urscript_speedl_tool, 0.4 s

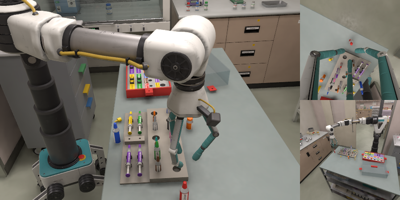R 66 467 434, 0 100 0, -100 0 4, 35, tips 0 -24 199, 21 12 200, -21 12 200. Base. Camera 629, -2 57 82, 100 4 0

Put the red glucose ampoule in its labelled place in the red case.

speedl(in_tool([0.028, 0.001, 0.122, -0.01, -0.01, -0.01]), a=5)
rq_move(204)
set_thumb([0.000, 0.000, 0.000])
set_index([0.000, 0.000, 0.000])
set_middle([0.000, 0.000, 0.000])
set_base([0.000, 0.000, 0.000])
